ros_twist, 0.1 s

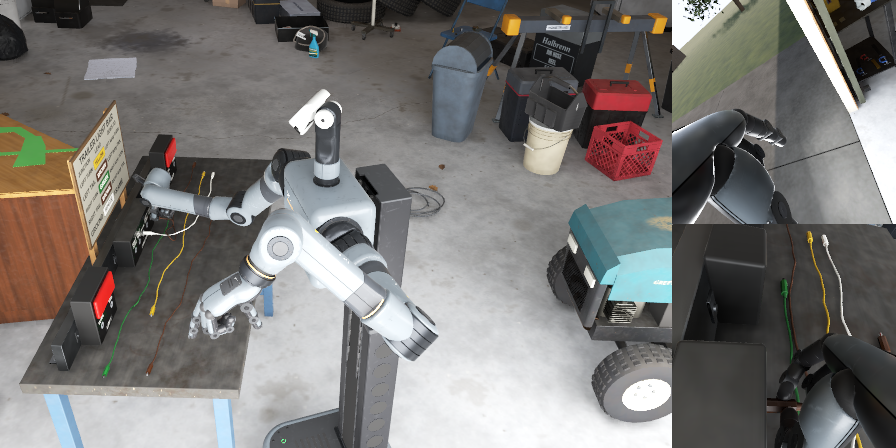R 451 -705 922, 42 2 -91, -68 -65 -33, 0, tips 13 36 106, 25 55 109, 6 45 63, -14 43 56. L 399 455 1427, 0 0 -100, -100 0 0, 71, tips 17 13 122, 29 -105 124, 6 -44 75, -13 -40 67. Base. Camera 514 1304 2251, -29 -77 -57, -94 34 3

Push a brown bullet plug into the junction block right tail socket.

right_twist: {linear: {x: 0.016, y: -0.003, z: 0.004}, angular: {x: 0.00, y: 0.00, z: 0.00}}
right_gripper: {position: 0.001}
right_thumb: {thumb_x: 0.000, thumb_y: 0.000, thumb_z: 0.000}
right_index: {index_x: 0.000, index_y: 0.000, index_z: 0.000}
right_middle: {middle_x: 0.000, middle_y: 0.000, middle_z: 0.000}
right_ring: {ring_x: 0.000, ring_y: 0.000, ring_z: 0.000}
left_twist: {linear: {x: 0.000, y: 0.000, z: 0.000}, angular: {x: 0.00, y: 0.00, z: 0.00}}
left_gripper: {position: 0.071}
left_thumb: {thumb_x: 0.000, thumb_y: 0.000, thumb_z: 0.000}
left_index: {index_x: 0.000, index_y: 0.000, index_z: 0.000}
left_middle: {middle_x: 0.000, middle_y: 0.000, middle_z: 0.000}
left_ring: {ring_x: 0.000, ring_y: 0.000, ring_z: 0.000}
cmd_vel: {linear: {x: 0.000, y: 0.000}, angular: {z: 0.00}}
